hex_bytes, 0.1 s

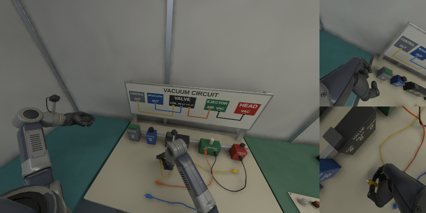R -2 612 336, -73 64 24, 67 74 7, 1, tips 18 35 106, 19 57 107, 7 45 63, -10 42 56, -22 41 51. L -360 408 436, 81 57 9, 29 -28 -91, 15, tips 17 -26 106, 17 -68 108, 6 -43 74, -10 -40 66, -21 -39 60. Base. Camera 682, 0 57 82, 100 0 0

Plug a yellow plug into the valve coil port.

8048507B08428698E1FFF800800800800800800800800800800800800800800800800800800800800800D8C800800800800800800800800800800800800800800800800800800
